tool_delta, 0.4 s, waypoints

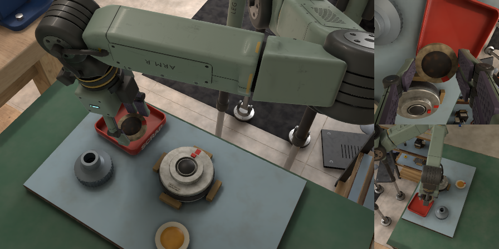R -110 559 392, 17 98 7, 32 -13 94, 55. Camera 652, 0 82 57, 100 1 0

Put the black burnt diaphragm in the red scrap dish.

R520530511513511527494
